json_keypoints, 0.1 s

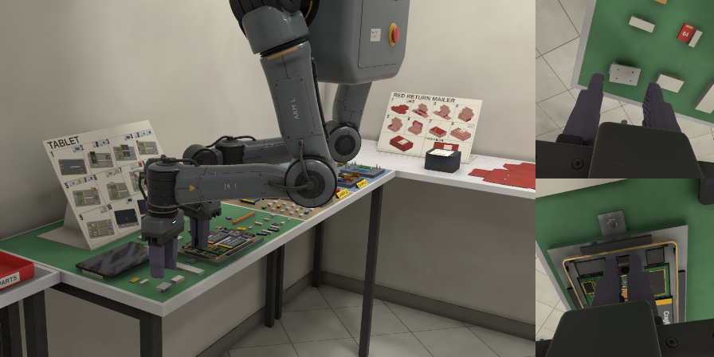R 317 72 39, 0 0 -100, 100 3 0, 10. L 262 269 54, 0 0 -100, 17 -98 0, 40. Base. Camera -557 1192 583, 50 -83 -26, -85 -53 3
{"right": {"points": [317.3, 72.7, 159.4, 302.2, 71.7, 39.4, 332.4, 72.5, 39.4]}, "left": {"points": [262.3, 268.8, 173.6, 267.2, 239.1, 53.6, 256.8, 298.4, 53.6]}, "base": [0.0, 0.0, 0.000]}

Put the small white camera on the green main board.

{"right": {"points": [317.9, 71.7, 156.4, 302.8, 71.7, 36.5, 331.9, 72.2, 36.4]}, "left": {"points": [262.3, 268.8, 173.6, 267.2, 239.0, 53.6, 256.8, 298.3, 53.6]}, "base": [-0.1, -0.2, 0.000]}
